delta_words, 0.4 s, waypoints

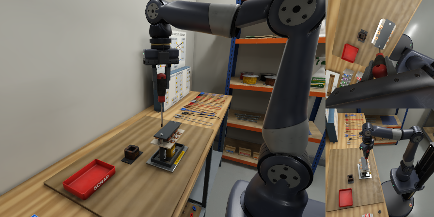R -7 137 584, 0 100 0, 97 0 26, 31. Base. Camera 489, 0 36 93, 100 1 0

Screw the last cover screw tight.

R left 1 down 31 away 2 tipaway 0 close 30 B500500500
